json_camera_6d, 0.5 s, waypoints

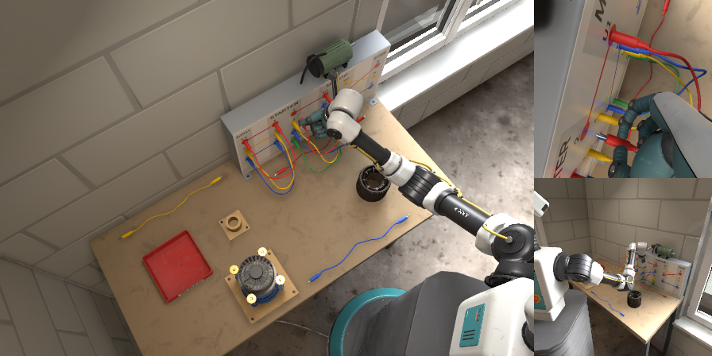R 106 -160 1366, -83 24 51, 53 3 85, 0, tips 19 35 106, 23 55 108, 6 45 62, -10 43 56, -22 42 51. Base. Camera 1418, -5 -39 -92
{"arm": {"position": [0.106, -0.160, 1.366], "rotation": [-0.184, -0.972, 0.149, 0.529, 0.030, 0.848], "gripper": 0.000, "thumb": [0.019, 0.035, 0.106], "index": [0.023, 0.055, 0.108], "middle": [0.006, 0.045, 0.062], "ring": [-0.010, 0.043, 0.056], "little": [-0.022, 0.042, 0.051]}, "base": [0.000, 0.000, 0.000]}

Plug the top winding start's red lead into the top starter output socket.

{"arm": {"position": [0.104, -0.164, 1.369], "rotation": [-0.184, -0.972, 0.145, 0.529, 0.026, 0.848], "gripper": 0.000, "thumb": [0.021, 0.046, 0.100], "index": [0.021, 0.044, 0.101], "middle": [0.006, 0.045, 0.062], "ring": [-0.010, 0.044, 0.056], "little": [-0.021, 0.042, 0.051]}, "base": [0.000, 0.000, 0.000]}
